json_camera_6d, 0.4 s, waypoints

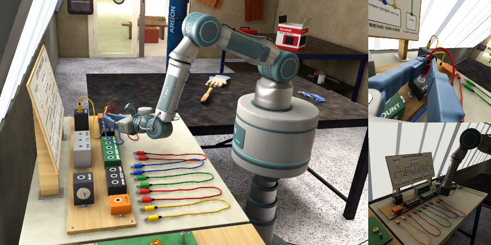R -297 -18 1447, -84 -16 52, 55 -29 78, 10. Base. Camera 655, 7 -92 -38
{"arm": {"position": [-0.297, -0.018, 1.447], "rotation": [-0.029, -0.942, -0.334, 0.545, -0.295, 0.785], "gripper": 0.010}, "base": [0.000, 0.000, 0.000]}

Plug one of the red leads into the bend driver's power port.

{"arm": {"position": [-0.299, -0.012, 1.451], "rotation": [-0.028, -0.943, -0.331, 0.545, -0.292, 0.786], "gripper": 0.000}, "base": [0.000, 0.000, 0.000]}
